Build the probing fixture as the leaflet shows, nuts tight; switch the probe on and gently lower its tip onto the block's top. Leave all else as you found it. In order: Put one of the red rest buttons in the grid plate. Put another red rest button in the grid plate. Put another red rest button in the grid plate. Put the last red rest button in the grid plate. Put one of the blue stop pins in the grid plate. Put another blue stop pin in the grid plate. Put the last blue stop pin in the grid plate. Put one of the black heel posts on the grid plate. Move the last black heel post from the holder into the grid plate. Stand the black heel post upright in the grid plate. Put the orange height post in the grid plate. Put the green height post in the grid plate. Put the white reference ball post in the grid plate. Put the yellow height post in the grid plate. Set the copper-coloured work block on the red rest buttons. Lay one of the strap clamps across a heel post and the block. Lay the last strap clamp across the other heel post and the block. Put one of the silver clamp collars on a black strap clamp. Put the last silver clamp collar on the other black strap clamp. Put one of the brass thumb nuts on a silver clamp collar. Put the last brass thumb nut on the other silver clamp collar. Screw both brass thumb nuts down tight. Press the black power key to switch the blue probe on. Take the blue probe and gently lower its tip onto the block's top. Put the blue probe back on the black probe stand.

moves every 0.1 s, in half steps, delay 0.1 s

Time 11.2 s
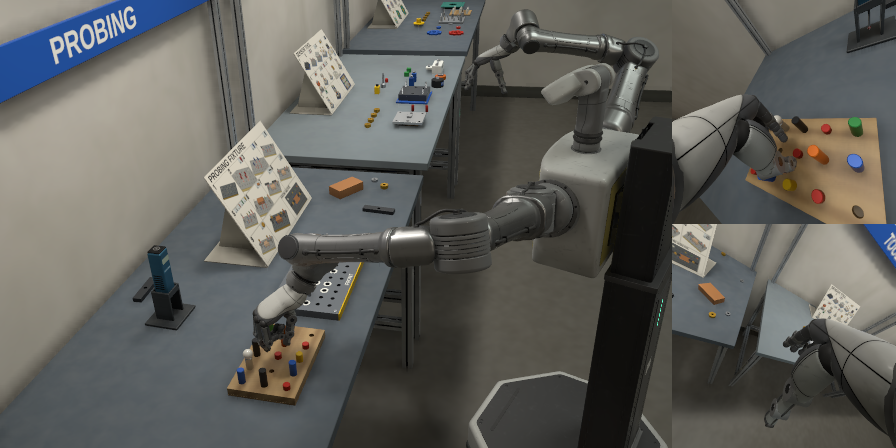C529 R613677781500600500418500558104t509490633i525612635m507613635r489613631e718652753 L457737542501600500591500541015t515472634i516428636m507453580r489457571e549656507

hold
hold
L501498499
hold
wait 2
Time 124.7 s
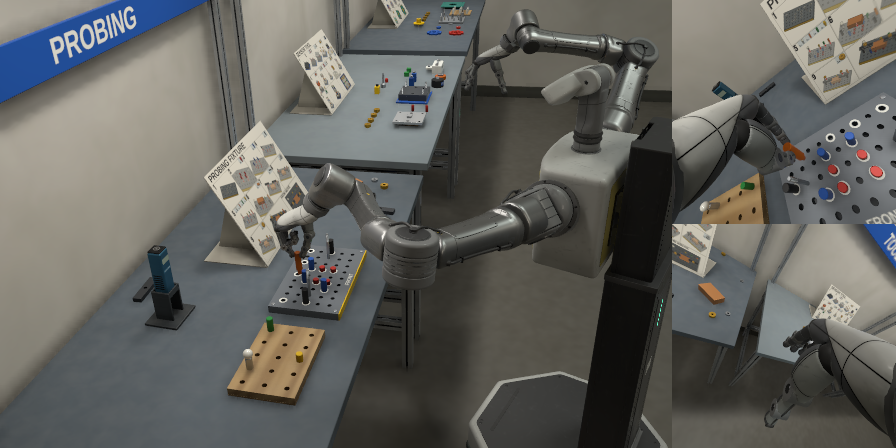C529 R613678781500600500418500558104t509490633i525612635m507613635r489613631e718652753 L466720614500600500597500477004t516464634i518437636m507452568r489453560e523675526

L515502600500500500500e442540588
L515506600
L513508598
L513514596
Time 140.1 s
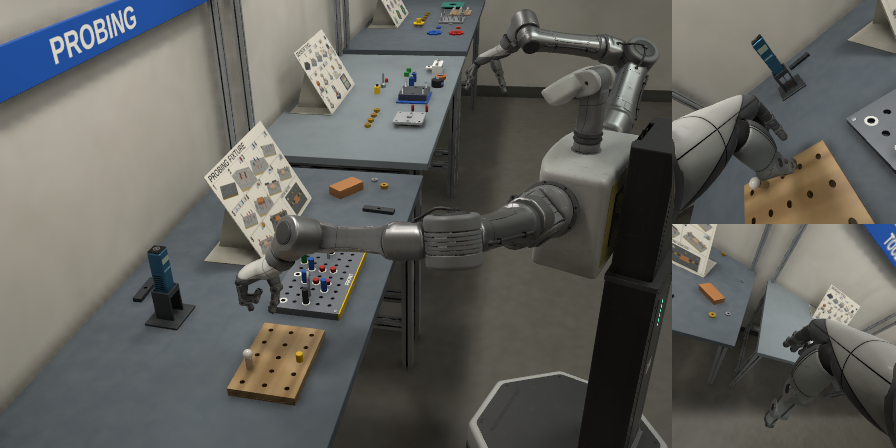C529 R613677781500600500418500558104t509490633i525612635m507613635r489613631e718652753 L446726556500600500597500477020t515474634i516424636m507453580r489457571e548656508

L480508400
L481512410
L485520424
L491528454
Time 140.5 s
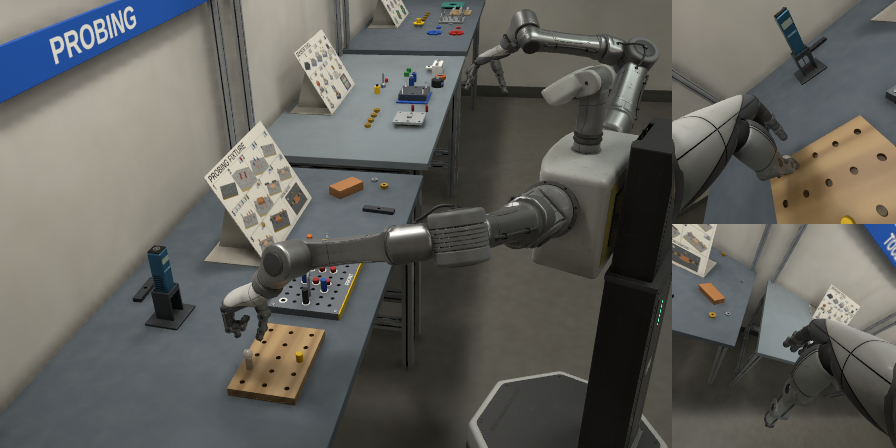C529 R613677781500600500418500558104t509490633i525612635m507613635r489613631e718652753 L442729536500600500597500477020t515474634i516424636m507453580r489457571e549655508

L498528482
L503518497
hold
hold
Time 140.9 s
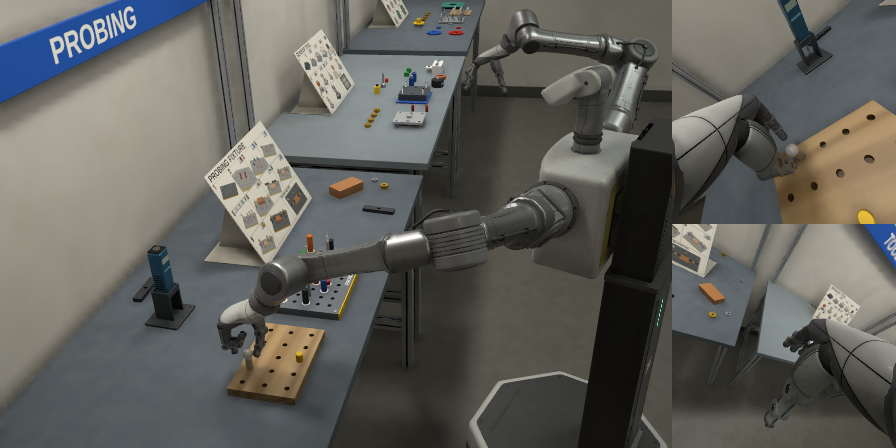C529 R613677781500600500418500558104t509490633i525612635m507613635r489613631e718652753 L441733534500600500597500477020t515474634i516424636m507453580r489457571e548656508

hold
L501498499
hold
hold
hold
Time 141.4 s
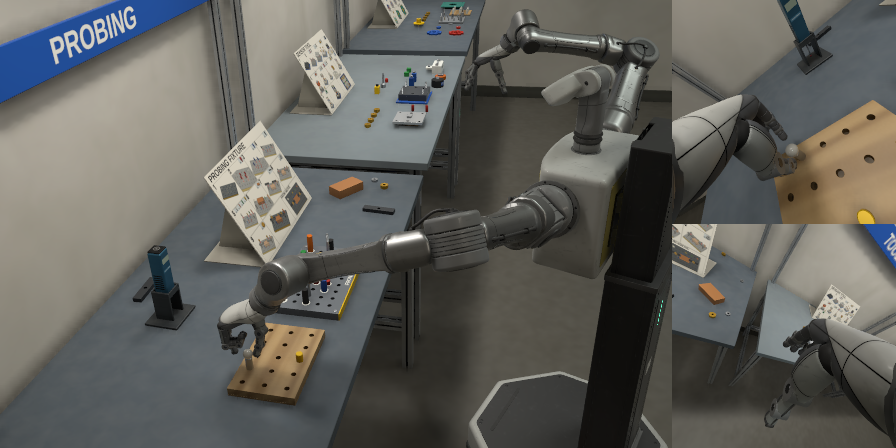C529 R613677781500600500418500558104t509490633i525612635m507613635r489613631e718652753 L441733534500600500597500477020t515474634i516424636m507453580r489457571e548656508

hold
hold
L503496503
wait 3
L504510501
L506522503
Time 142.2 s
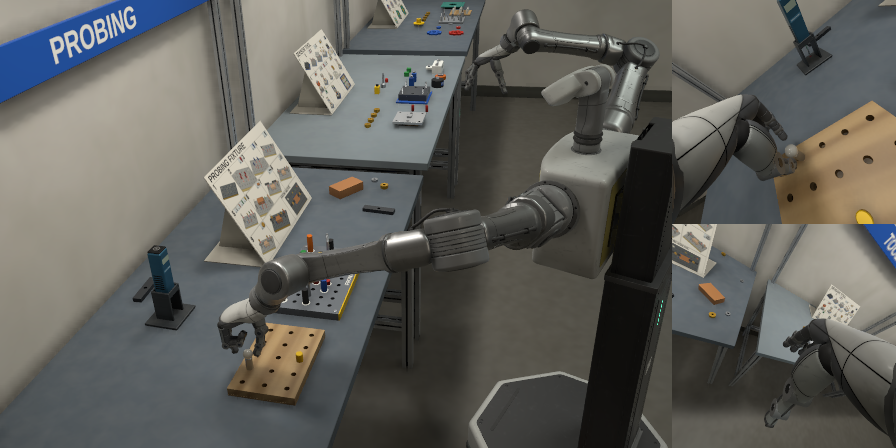C529 R613677781500600500418500558104t509490633i525612635m507613635r489613631e718652753 L441733534500600500597500477020t515474634i516424636m507453580r489457571e548656508

L504526501
L503524500t500498500i500502500
L503518500t501495500i500506500
L503508500t501492500i500509500
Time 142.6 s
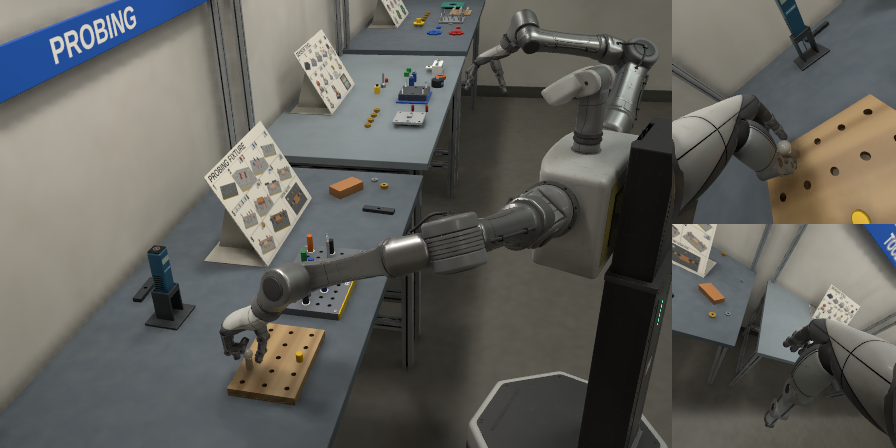C529 R613677781500600500418500558104t509490633i525612635m507613635r489613631e718652753 L442739535500600500597500477018t515473634i517425636m507453580r489457571e547658508

Lt502490500i501511500
Lt500497500i500505499m500500499r500500499
Lt500501500i500502500m500501500r500499500
Lt500500499i500503499
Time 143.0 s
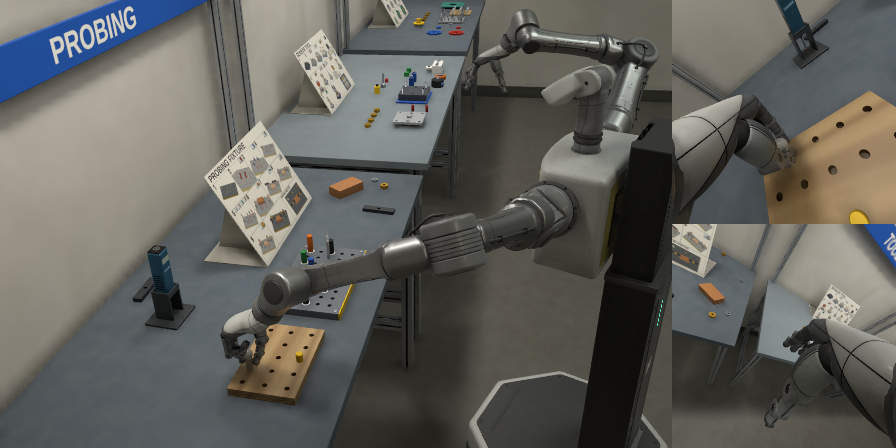C529 R613677781500600500418500558104t509490633i525612635m507613635r489613631e718652753 L442740535500600500597500477006t516466634i517435635m507453580r489457571e547658508

Lt501494499i501507499m500500499r500500499
Lt501490498i502511497m500500496r500500497
L501494499t501489497i502511496
L501484499t501489497i502511496m500500496r500500497
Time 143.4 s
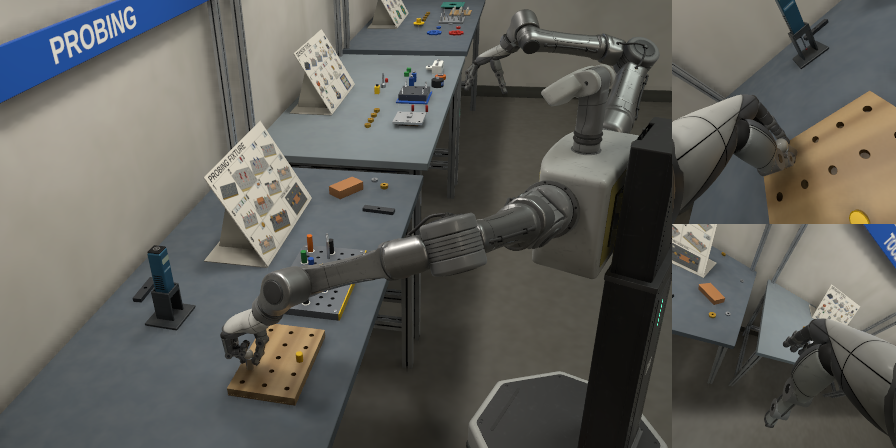C529 R613677781500600500418500558104t509490633i525612635m507613635r489613631e718652753 L442740534500600500597500477004t516465634i518437635m507453578r489456569e547658508

L502470504t501489497m500500497r500500497
L507456522t501489497m500500497r500500497
L512450543t501489497m500500497r500500497
L518458570
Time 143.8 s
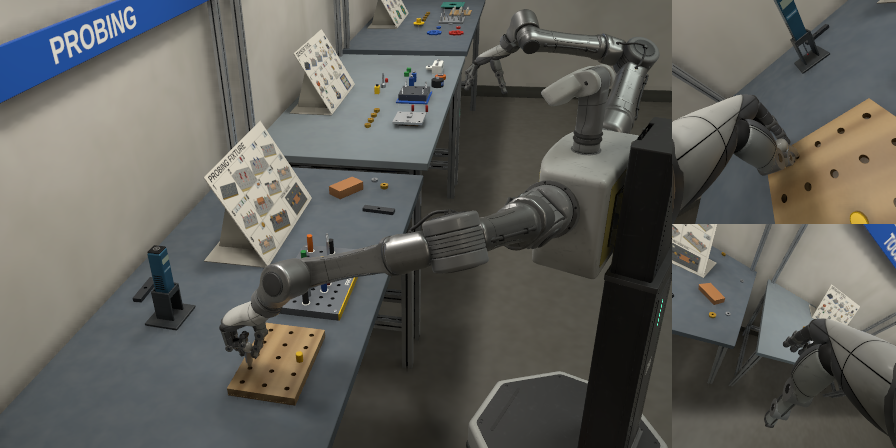C529 R613677781500600500418500558104t509490633i525612635m507613635r489613631e718652753 L442733538500600500597500477003t516465634i518437635m507453574r489456566e548655508

L523470591t501489497m500500497r500499497
L525482604
L524488605t501489497m500500497r500499497
L525492606
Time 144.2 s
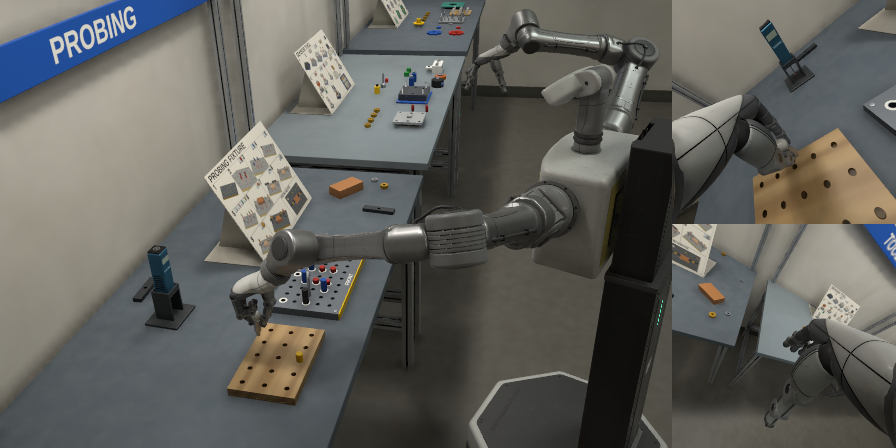C529 R613678781500600500418500558104t509490633i525612635m507613635r489613631e718652752 L447728558500600499597500477003t516465634i518437635m507453571r489455563e546657509

L526496605i501510497m500499498r500499498
L525502604e457540521
L523508602e453544525
L523516594e453550528
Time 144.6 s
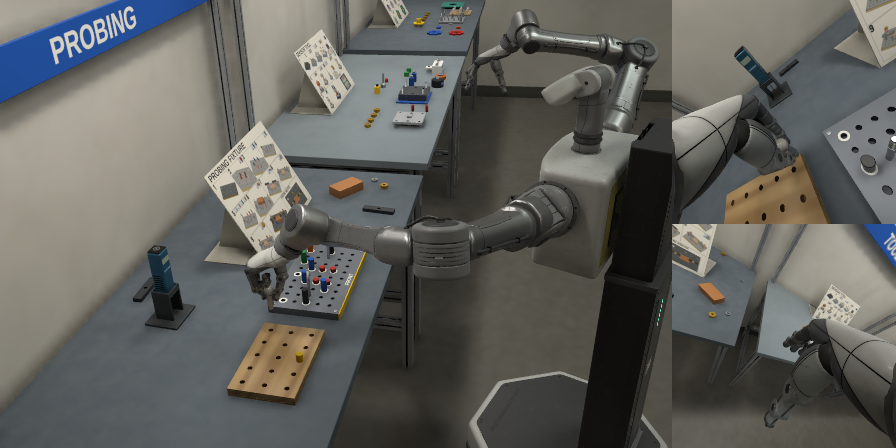C529 R613677781500600500418500558104t509490633i525612635m507613635r489613631e718652753 L452728581500600499597500477004t516464634i518437635m507452569r489454560e538665513

L519524580e458548529
L512530552
L508532524
L506520505
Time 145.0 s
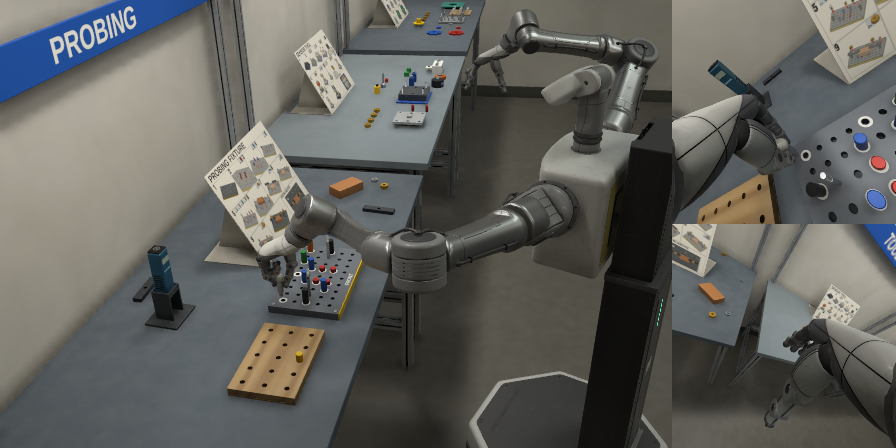C529 R613678781500600500418500558104t509490633i525612635m507613635r489613631e718652753 L455734596500600499597500477004t516464634i518437635m507452569r489454560e531673517

hold
hold
hold
hold
hold
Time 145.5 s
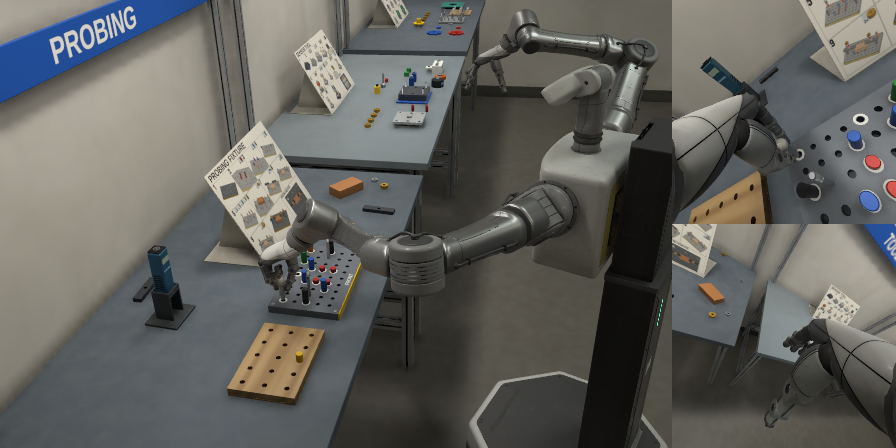C529 R613678781500600500418500558104t509490633i525612635m507613635r489613631e718652753 L455736596500600499597500477004t516464634i518437635m507452569r489454560e531674517

L501498499
hold
L501498499
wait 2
L501500501
L503500503
L503500503
L501502501
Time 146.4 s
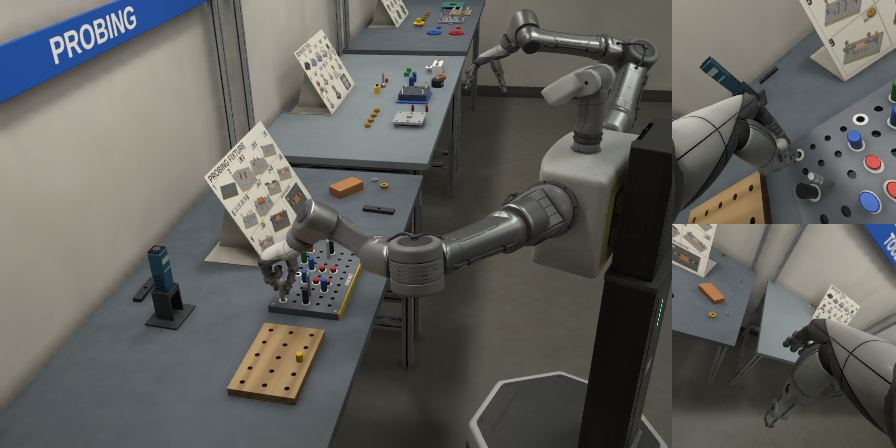C529 R613678781500600500418500558104t509490633i525612635m507613635r489613631e718652753 L455736596500600499597500477004t516464634i518437635m507452569r489454560e531674517

L501504499
L501508499
L501512499
L503514500t502492498i501508498m500500499r500499500
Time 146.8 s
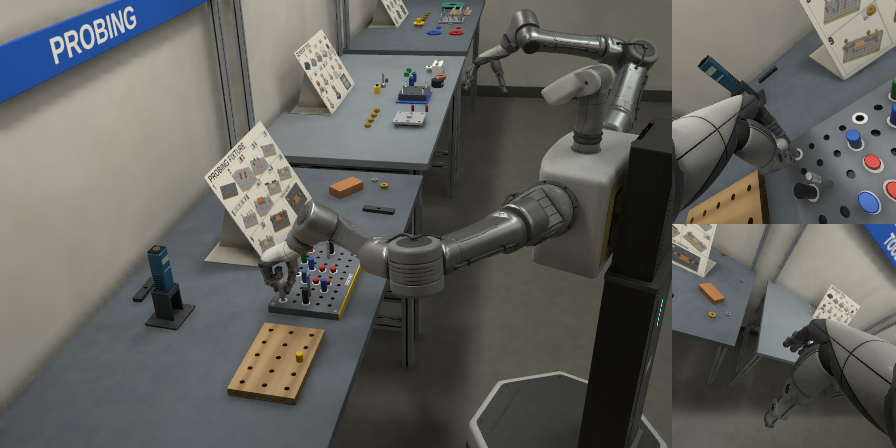C529 R613678781500600500418500558104t509490633i525612635m507613635r489613631e718652753 L455738597500600499597500477004t516464634i518437635m507452569r489454560e531675517

L503510500t500497499i500503499r500499500
L501506499t500501500i500499500m500500501r500501500
Lm500500501r500501500
Lt500501500i500499500
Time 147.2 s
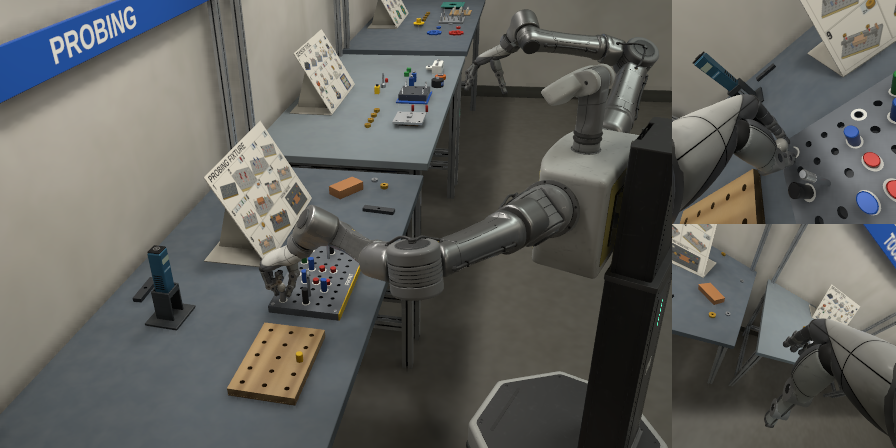C529 R613678781500600500418500558104t509490633i525612635m507613635r489613631e718652753 L455740597500600500597500477006t516466634i518436636m507452569r489454560e531676517

Lt500501500i500499500
Lt500503500i500497500
Lt499507500i499492500m500500502r500501503
Li499492500m500499504r500501506
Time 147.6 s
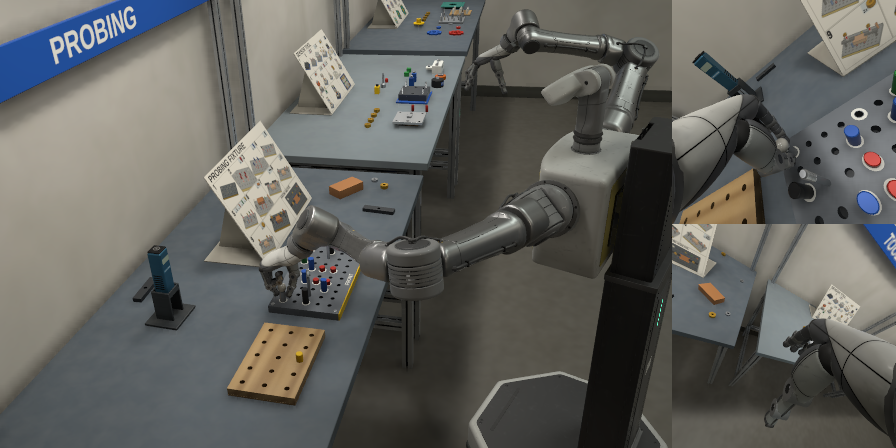C529 R613678781500600500418500558104t509490633i525612635m507613635r489613631e718652753 L455740596500600499597500477011t515469634i518432636m507452569r489455561e531676517

Lm500500505r500501506
Lt500501500m500500505r500501506
L503494500m500502507r500501505
L503480500m500502505r500501504
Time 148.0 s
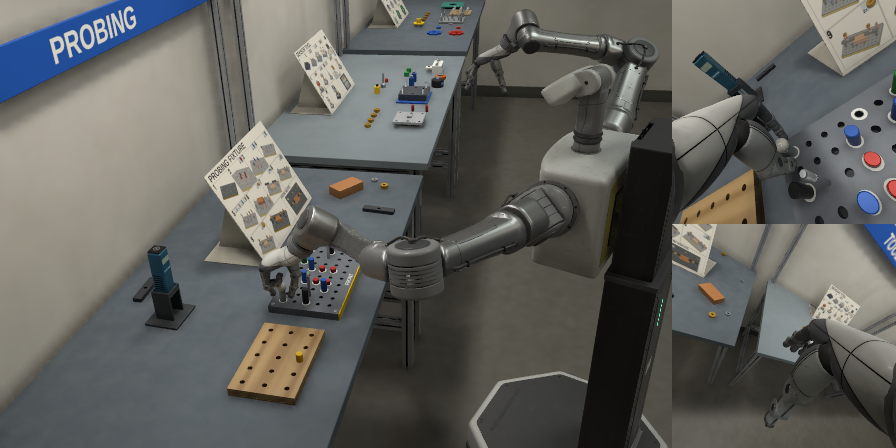C529 R613678781500600500418500558104t509490633i525612635m507613635r489613631e718652753 L455740596500600499597500477017t515473634i517426636m507452576r489456569e531676517

L503462497t500499500i499501500m500501504r500500503
L506446481500502500500
L511440461500506500500t500499500
L518452433500510500500
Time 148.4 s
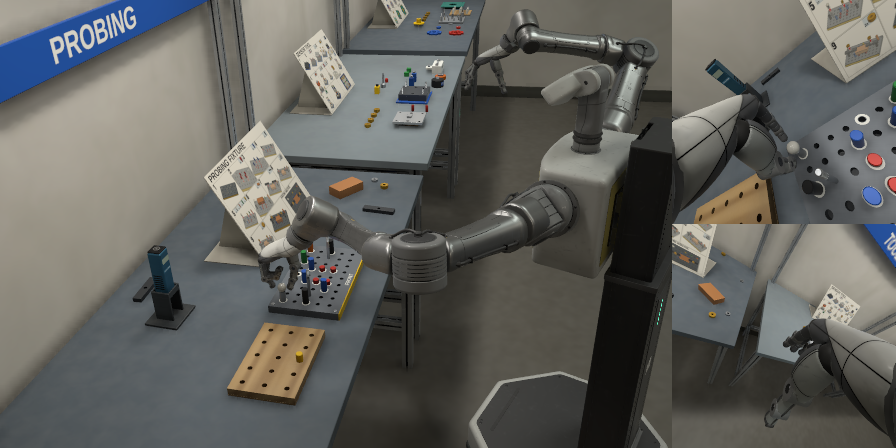C529 R613678781500600500418500558104t509490633i525612635m507613635r489613631e718652753 L456730592500600499597500475016t515472634i516427636m507454580r489456572e535669514

L524472408500512500500
L523486397500512500500
L523492397501512499500
L526498397501512499500
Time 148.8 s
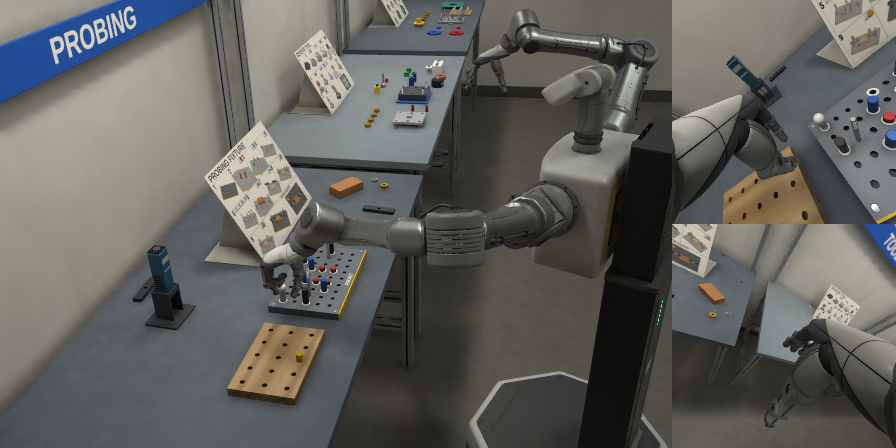C529 R613677781500600500418500558104t509490633i525612635m507613635r489613631e718652753 L461726571500600500594500466015t515472634i516427636m507454580r489456572e551651508

L526504397500514500500
L525510398499514499500
L523514400499512499500e538476494
L521524411500510500500
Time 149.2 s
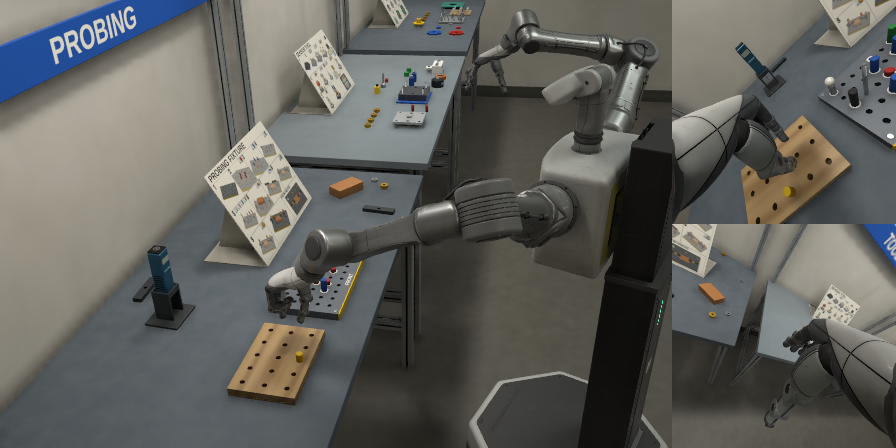C529 R613678781500600500418500558104t509490633i525612635m507613635r489613631e718652753 L466728549500600499590500457015t515472634i516427636m507454580r489456572e563641507

L518534427500510500500
L511538456
L505534486
L503520497
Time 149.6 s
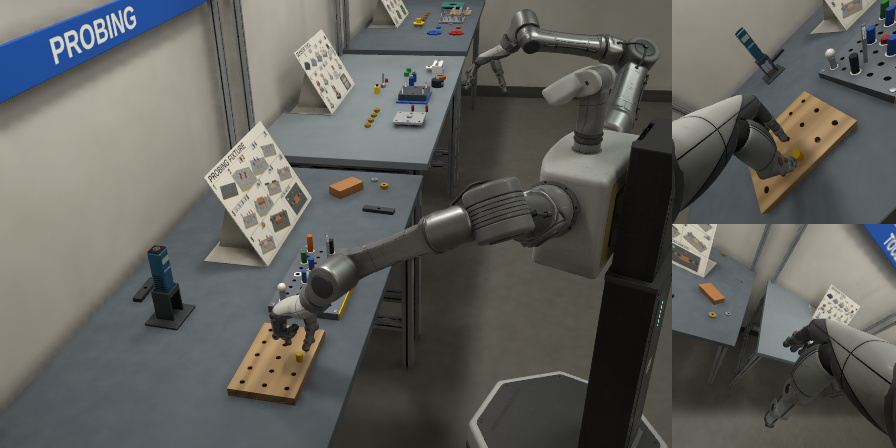C529 R613677781500600500418500558104t509490633i525612635m507613635r489613631e718652752 L469736539500600500588500453015t515472634i516427636m507454580r489456572e564642505

hold
L504498498
hold
hold
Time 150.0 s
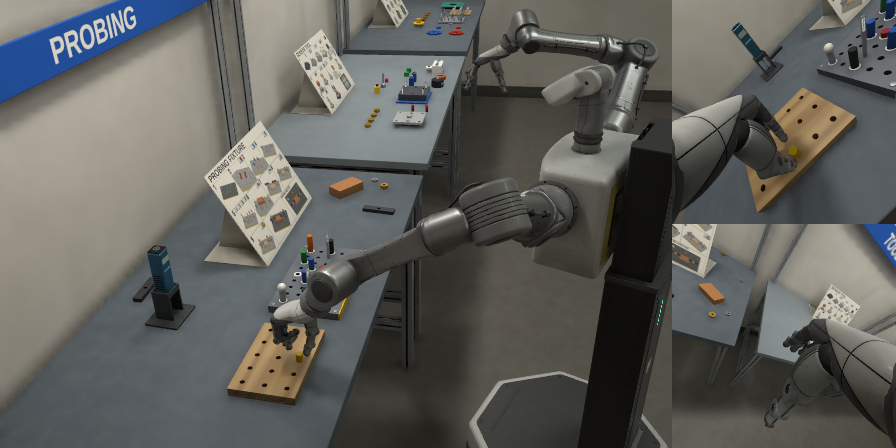C529 R613677781500600500418500558104t509490633i525612635m507613635r489613631e718652753 L469737538500600499588500453015t515472634i516427636m507454580r489456572e563642506

hold
L503508500
L503516500
L503518500
L503518500t500499500i500503500
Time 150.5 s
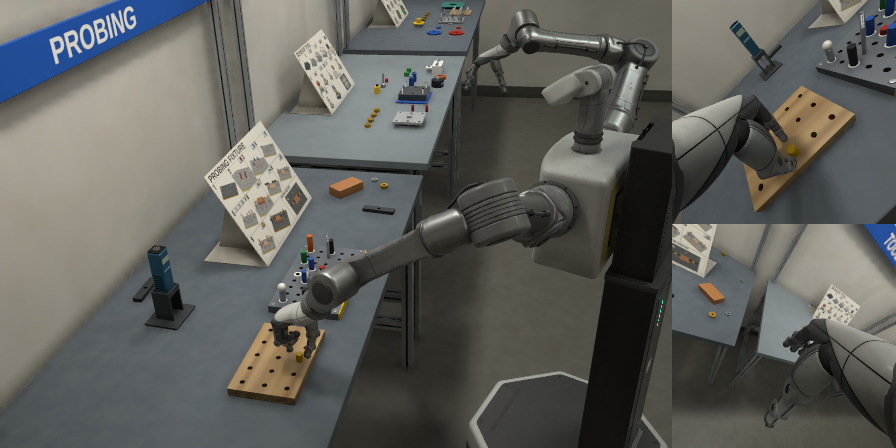C529 R613678781500600500418500558104t509490633i525612635m507613635r489613631e718652753 L469739538500600499588500453015t515472634i516427636m507454580r489456572e562643506

L503512500t501495500i501507500
L501504499t501492500
L501500499500500500500t501496500i501507499
Lt500496500
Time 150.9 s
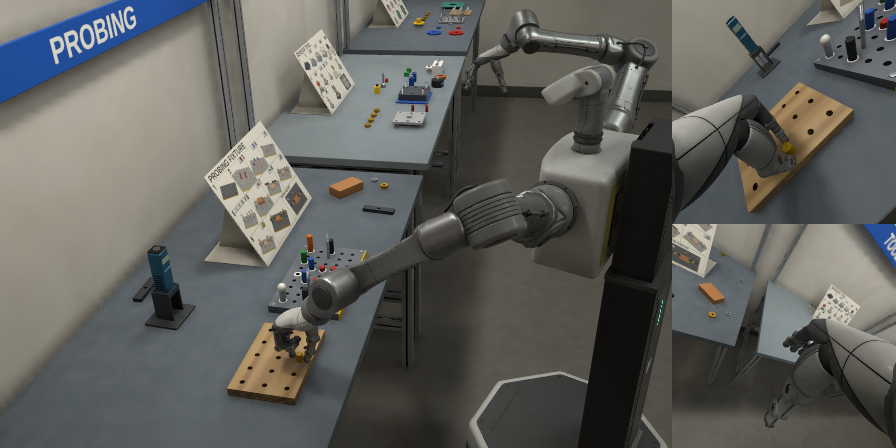C529 R613677781500600500418500558104t509490633i525612635m507613635r489613631e718652753 L469742538500600499588500453007t516466634i517433636m507453580r489456572e561643506

Lt501497500i500503500
Lt500497499i500504499r500500499
Lt500494498i501508498m500500497r500500497
Lt501491497i502512496
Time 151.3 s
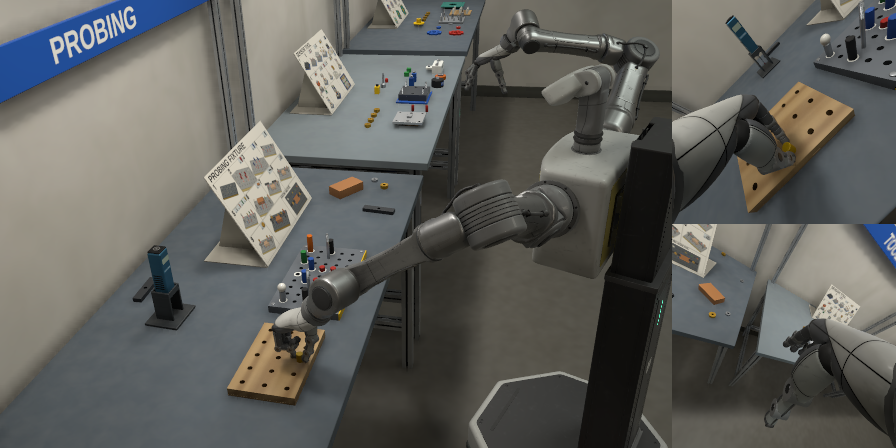C529 R613678781500600500418500558104t509490633i525612635m507613635r489613631e718652753 L469742538500600499588500453004t516465634i517436636m507453580r489456571e561643506

L503496500t501491497i502510496m500500496r500500497
L503486500t501490497i502511496m500500497r500500497
L501472501t500490497m500500497r500500497
L501458517t500490497m500500497r500500497
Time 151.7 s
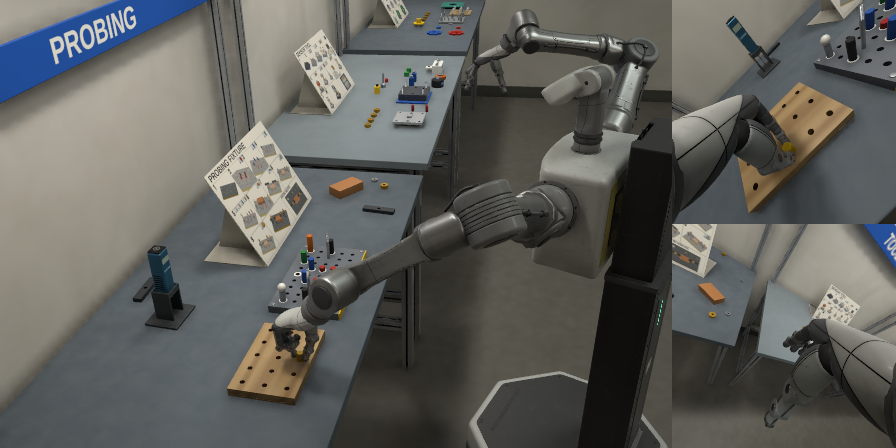C529 R613677781500600500418500558104t509490633i525612635m507613635r489613631e718652753 L469740539500600499588500453003t516464634i518437635m507453575r489456567e562642506

L500450535t500490497m500500497r500499497
L497450560t500490497m500500497r500499497
L496458582t500490497m500500497r500499497
L495466595t500490497m500500497r500499497
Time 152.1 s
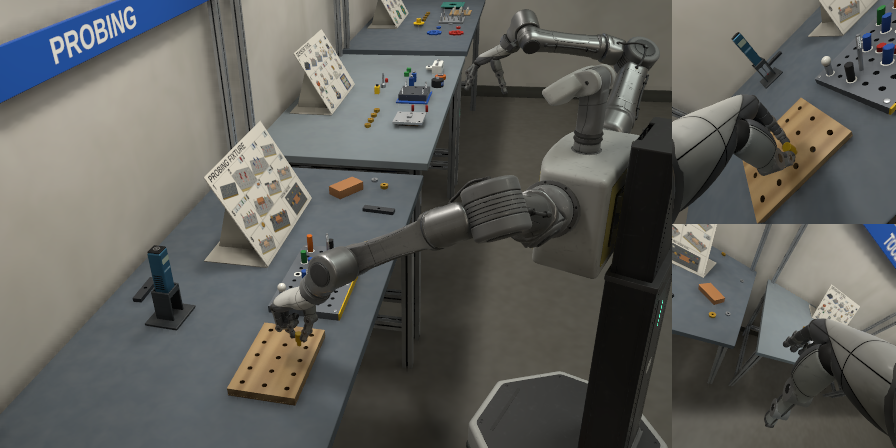C529 R613677781500600500418500558104t509490633i525612635m507613635r489613631e718652752 L468730549500600499588500453003t516464634i518437635m507453572r489455563e563641507

L495470598t500490497m500499497
L495474601t500490497r500499499
L495478601t500490497r500499499
L496482599t500490497m500499499
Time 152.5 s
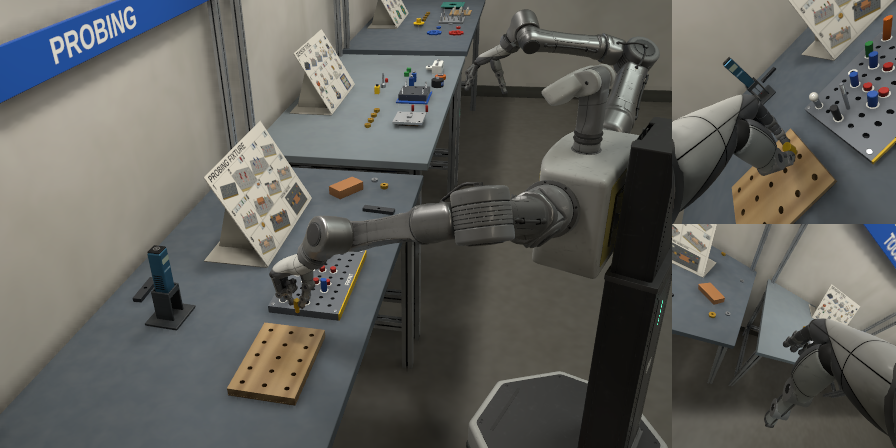C529 R613678781500600500418500558104t509490633i525612635m507613635r489613631e718652753 L467724571500600499588499453003t516464634i518437635m507452569r489454561e554648507

L495486601t500490497
L494490602t500490497
L494494602t500490497
L495500601t500490497e424574542
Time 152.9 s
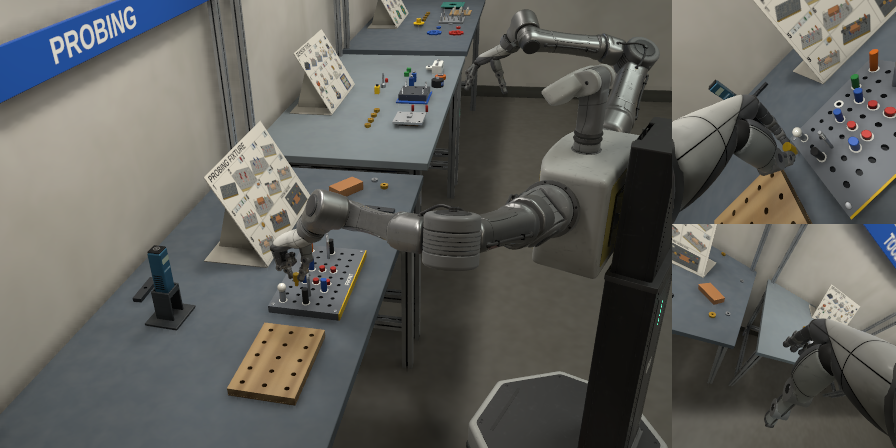C529 R613678781500600500418500558104t509490633i525612635m507613635r489613631e718652753 L465722593500600499588499453004t516464634i518437635m507451568r489454560e539663512

L496506599t500490497
L495516598t500490497
L496530594t500490497
L498544574t500490497
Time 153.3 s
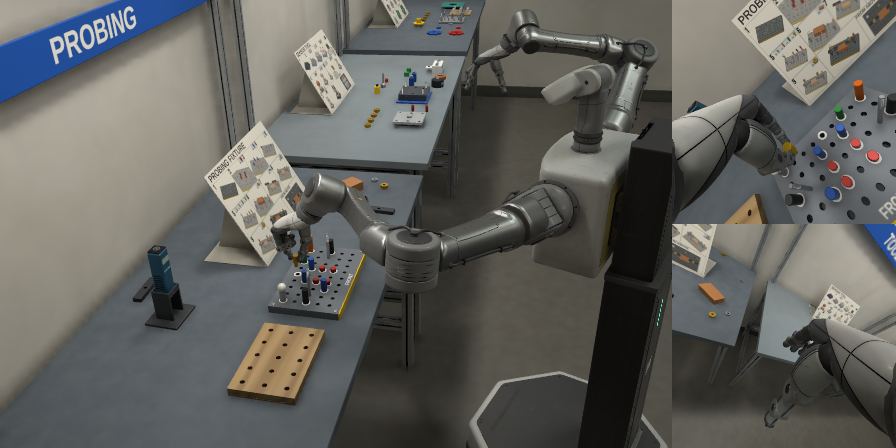C529 R613678781500600500418500558104t509490633i525612635m507613635r489613631e718652753 L464725615500600499588499453004t516464634i518437635m507451568r489454560e524679525

L500554551t500490497
L501550525t500490497
L502540507t500490497
L501522499t500490497
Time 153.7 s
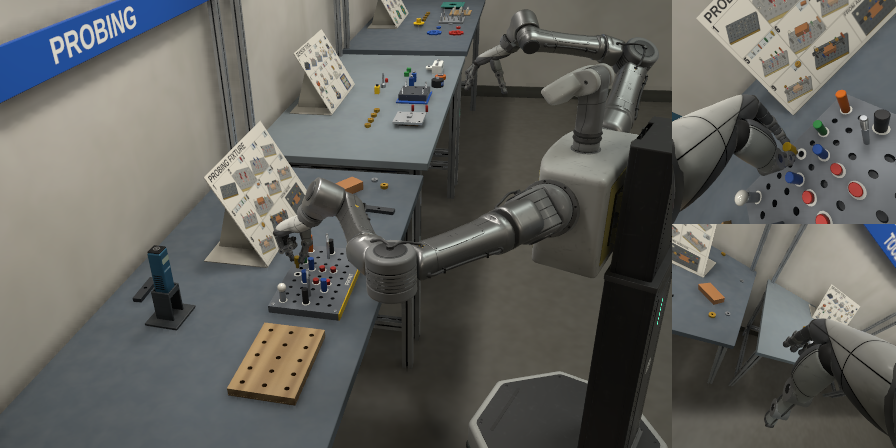C529 R613678781500600500418500558104t509490633i525612635m507613635r489613631e718652753 L463736625500600499588499453004t516464634i518437635m507451568r489454560e520687530

hold
hold
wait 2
L500500500
L501504501
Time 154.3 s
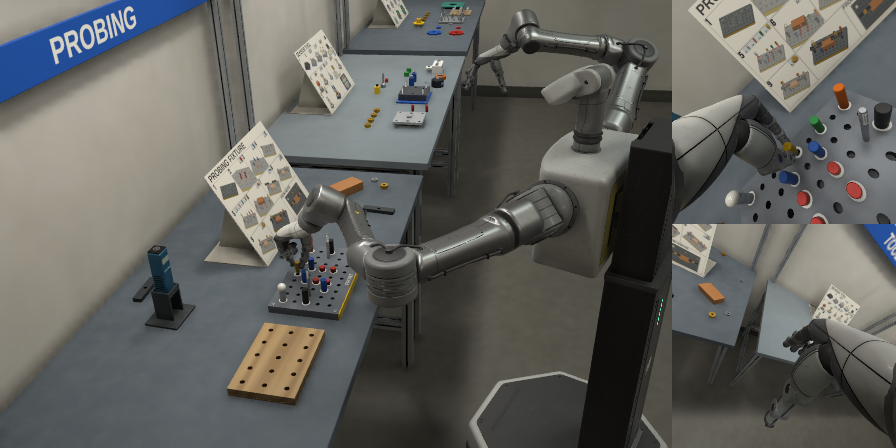C529 R613678781500600500418500558104t509490633i525612635m507613635r489613631e718652753 L463738625500600499588500453004t516464634i518437635m507451568r489454560e520688530

L501506501
L501508499
L501512499
L501516499t501492498i501508498
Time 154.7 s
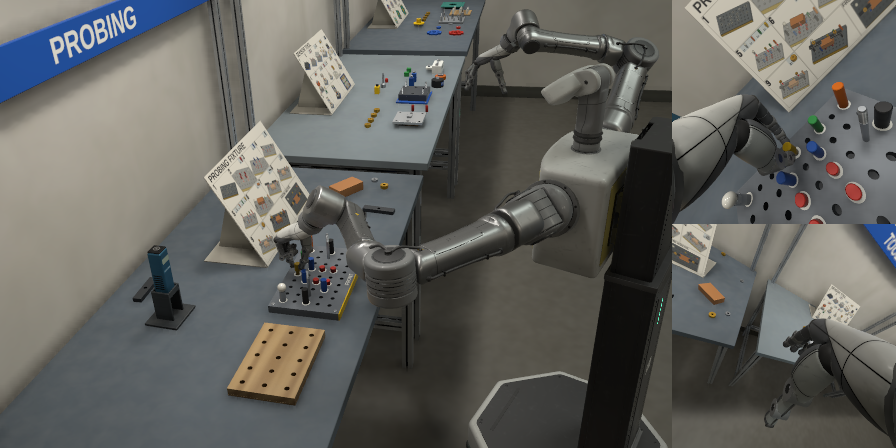C529 R613678781500600500418500558104t509490633i525612635m507613635r489613631e718652753 L463740625500600499588500453004t516464634i518437635m507451568r489454560e520689530

L501512499t500497499i500503499
L501506499t500501500i500499500
hold
Lt500501500i500499500
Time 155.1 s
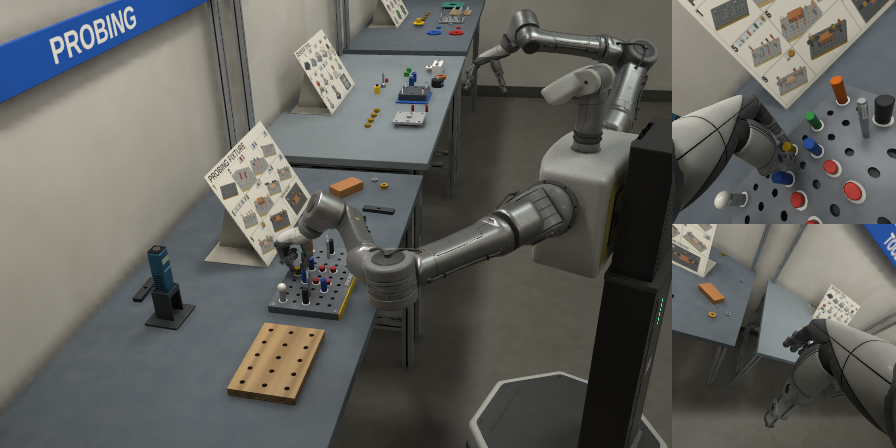C529 R613678781500600500418500558104t509490633i525612635m507613635r489613631e718652753 L463742625500600499588500453006t516465634i517436635m507451568r489454560e520690530

Lt500501500
Lt500501500i500499500
hold
hold
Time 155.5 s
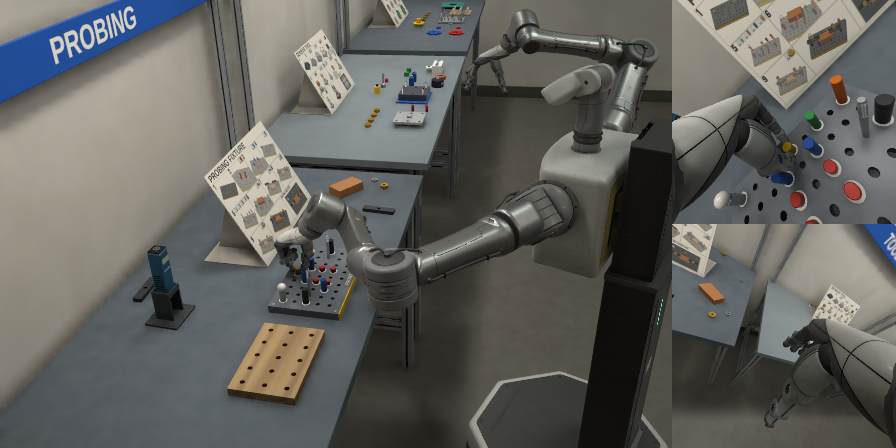C529 R613678781500600500418500558104t509490633i525612635m507613635r489613631e718652753 L463742625500600499588500453007t516466634i517435635m507451568r489454560e520690530

Li500498500m500500502r500501503
L501494499t500501500i499498500m500503505r500501506
L501488499i499498500m499501506r500501506
L501482499i499498500m500503506r500501506
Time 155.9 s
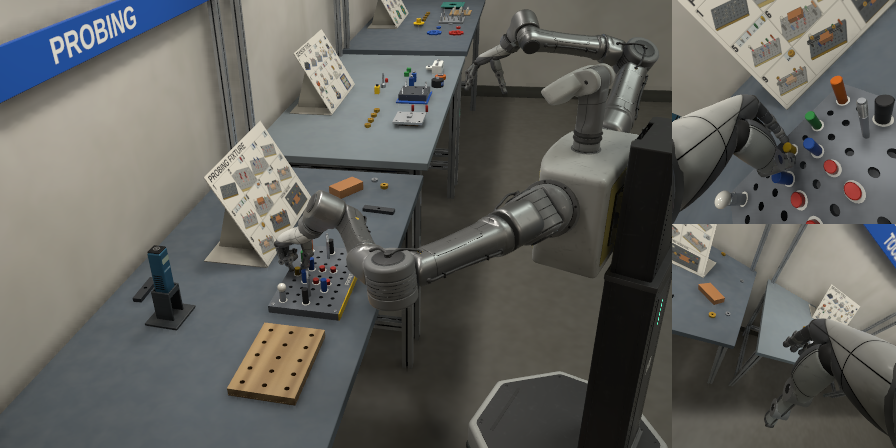C529 R613678781500600500418500558104t509490633i525612635m507613635r489613631e718652753 L463741625500600499588500453008t516467634i517432635m507453572r489455565e520690530

L501480499m500500507r500501505
L503484500m500500505r500501504
Lm499499504
Lr500501501
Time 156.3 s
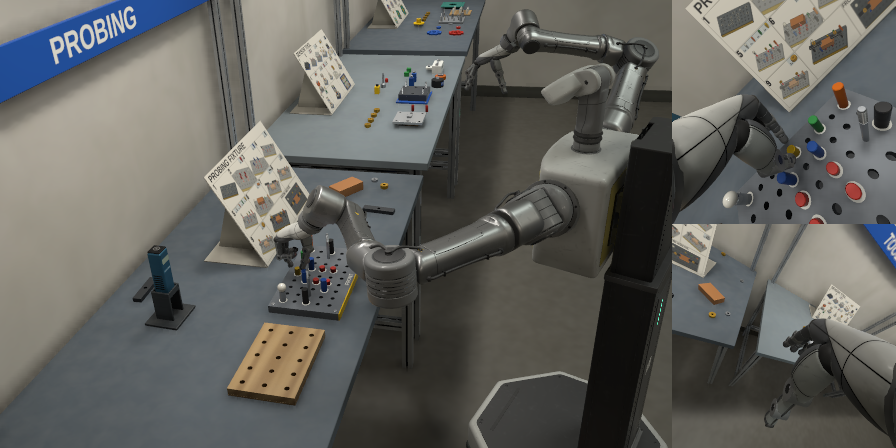C529 R613678781500600500418500558104t509490633i525612635m507613635r489613631e718652753 L463738625500600499588500453009t516467634i516431635m507454579r489456571e520688530

hold
Lr500500501
Lt500502501i500498501m500499502
Lt498511502i500488502m500499512
Lt496525502i502474502m499485537
Lt494534500i505466500m498461550
Lt495532498i508470498m500439541
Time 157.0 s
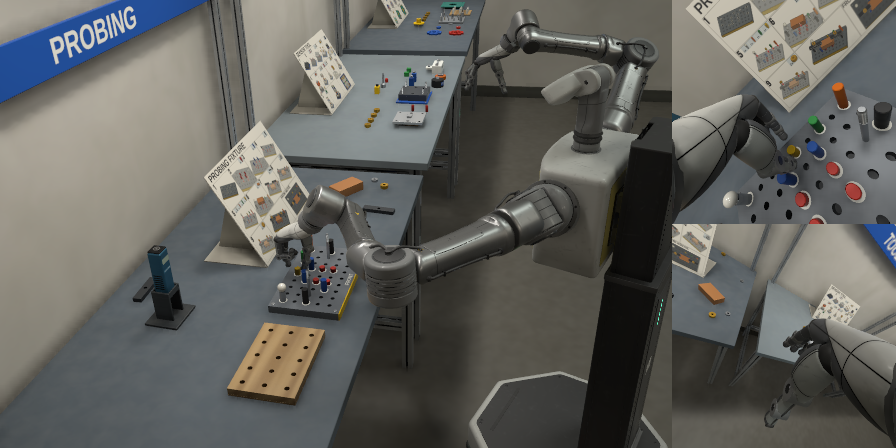C529 R613678781500600500418500558104t509490633i525612635m507613635r489613631e718652753 L463738625500600499588500453037t513484636i517412638m505448605r489456572e520688530

Lt497520497i507482497m501455520
Lm502472503
Lm501488499
hold
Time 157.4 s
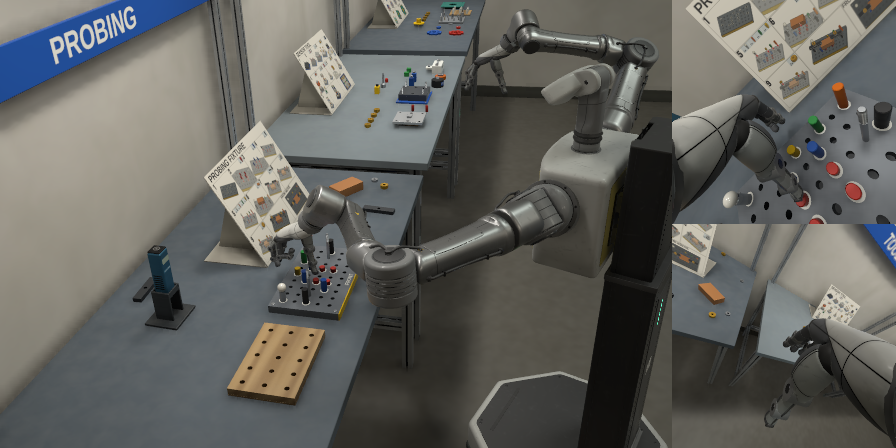C529 R613678781500600500418500558104t509490633i525612635m507613635r489613631e718652753 L463738625500600499588500453103t509509633i525388635m506393636r489456572e520688530

L501488501t500497501i500503501m500502500
L502472507t501495500i500505500
L508456524500502500500t501494500i500508500m500508500
L515448549500504500500i500509500
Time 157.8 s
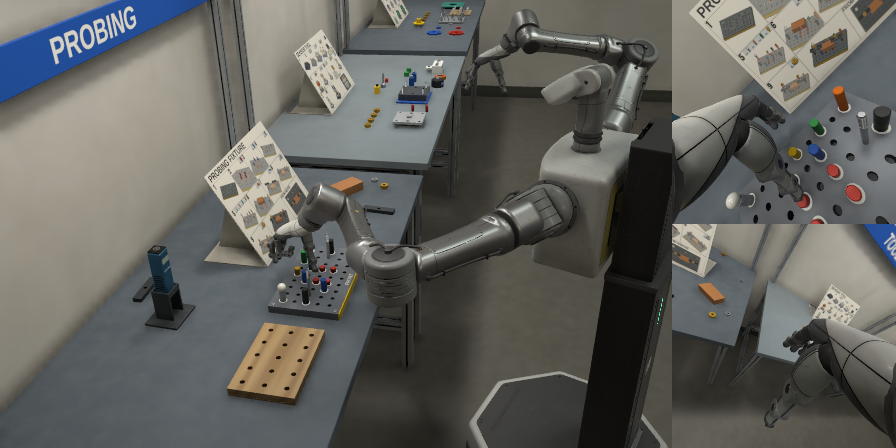C529 R613677781500600500418500558104t509490633i525612635m507613635r489613631e718652753 L463735627500600499588500453097t509505634i525392636m507392635r489456572e519687532

L519452571500506500500t501495500i500509500m500507500e467496557
L524462587500508500500t501494500i500505500m500505500
L527468595500508500500t501494500i500504500m500505500
L529476599500508500500t501494500i500503500m500505500
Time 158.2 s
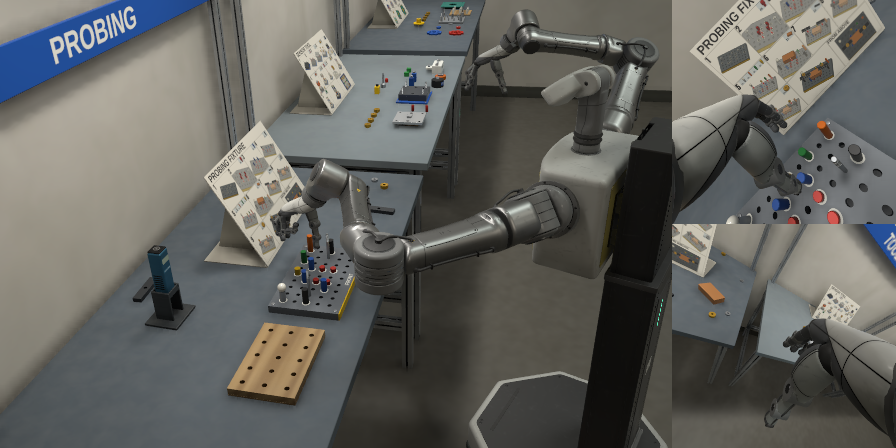C529 R613678781500600500418500558104t509490633i525612635m507613635r489613631e718652752 L468725643500600499586500448082t511499634i525402635m507400635r489456572e511688547

L528482601500510500500i500502500m500502500
L529486602500510500500t500492501i500504500m500504500r500500498
L529490599501508501500t500498500i501500500m500501500r500501500
L529494599501508501500
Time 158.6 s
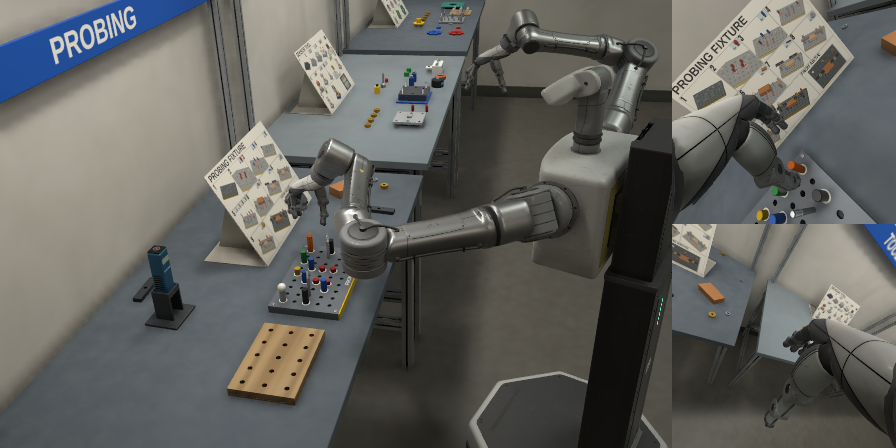C529 R613678781500600500418500558104t509490633i525612635m507613635r489613631e718652753 L474722666501600499582499443071t512492634i525405635m506404635r489456571e506691567

L528498601501510501500t500502500i500499500r500500501e491502597
L528498601501510501500
L529500599501508501500t500501500
L529504599501508501500
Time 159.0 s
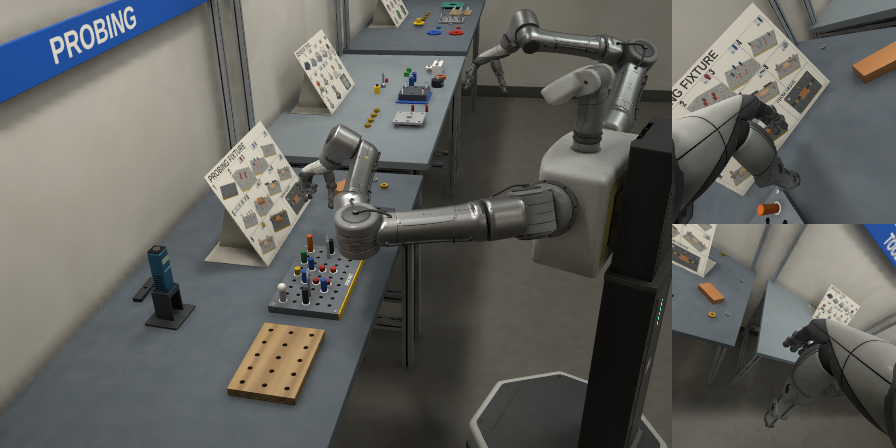C529 R613678781500600500418500558104t509490633i525612635m507613635r489613631e718652753 L480722689500600499578499437073t511493634i525404635m506404635r489457571e505691588

L526506599501510501500
L526506599503510500500
L527508598503508500500
L527510598501508501500e529500593
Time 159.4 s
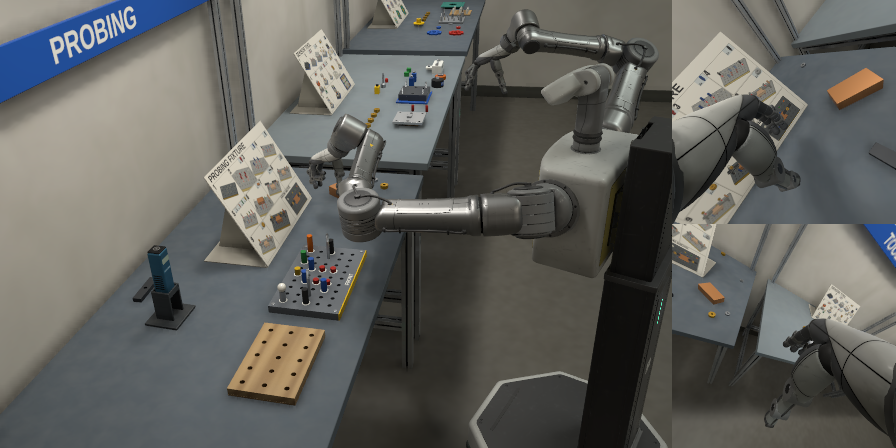C529 R613678781500600500418500558104t509490633i525612635m507613635r489613631e718652753 L486723712501600499573498432074t511494634i525404635m506404635r489457572e509692610

L527512598501508501500e534498593
L527516598503508503500e539496594
L526520599504508501500
L526522596503508500500
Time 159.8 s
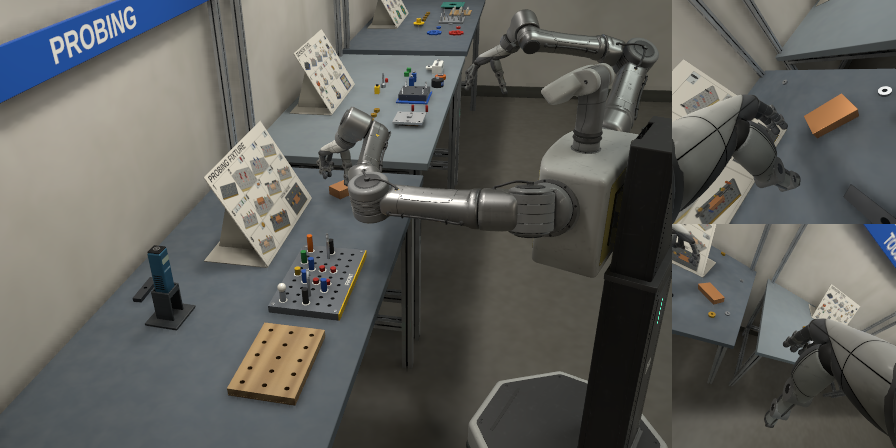C529 R613678781500600500418500558104t509490633i525612635m507613635r489613631e718652753 L492727734500600498569498427074t511494634i525404635m506404635r489457572e518691630

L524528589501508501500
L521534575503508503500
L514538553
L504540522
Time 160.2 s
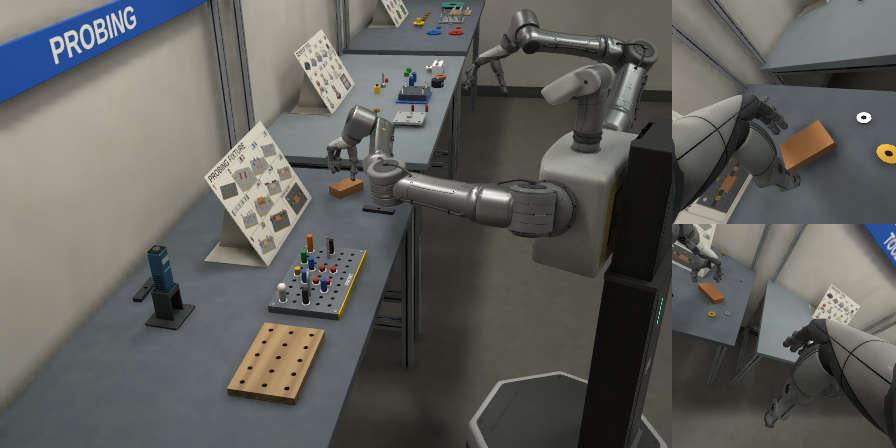C529 R613678782500600500418500558104t509490633i525612635m507613635r489613631e718652753 L497734753501600498564498423074t511494634i525404635m506404635r489457572e530692647

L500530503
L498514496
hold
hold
